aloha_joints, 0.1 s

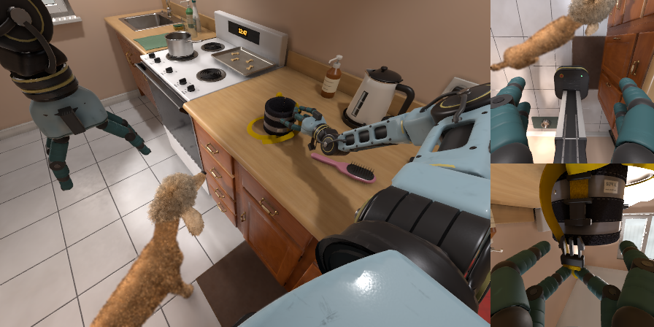R joints -21 97 -27 92 -57 -43 74, 512 -612 316, 94 -32 -14, 33 95 1, 84, tips 19 -34 131, 19 66 131, -19 10 131, -19 -9 131. L joints 113 10 -93 74 -69 98 -25, 472 -1 494, 0 0 -100, 0 -100 0, 112, tips 19 66 131, 19 -66 131, -19 -66 131, -19 66 131. Torso joints 795. Camera 111 -43 767, 53 -41 -74, -61 -79 0
[1.975, 0.175, -1.615, 1.297, -1.196, 1.702, -0.431, 1.00, 0.019, 0.066, 0.131, 0.019, -0.066, 0.131, -0.019, -0.066, 0.131, -0.019, 0.066, 0.131, -0.370, 1.697, -0.469, 1.606, -0.991, -0.744, 1.293, 0.76, 0.019, -0.034, 0.131, 0.019, 0.066, 0.131, -0.019, 0.010, 0.131, -0.019, -0.009, 0.131, 0.795]

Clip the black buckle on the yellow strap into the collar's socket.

[1.976, 0.175, -1.615, 1.297, -1.196, 1.702, -0.431, 1.00, 0.019, 0.066, 0.131, 0.019, -0.066, 0.131, -0.019, -0.066, 0.131, -0.019, 0.066, 0.131, -0.310, 1.473, -0.371, 1.571, -1.009, -0.748, 1.099, 0.77, 0.019, -0.034, 0.131, 0.019, 0.068, 0.130, -0.019, 0.007, 0.130, -0.019, -0.006, 0.130, 0.795]
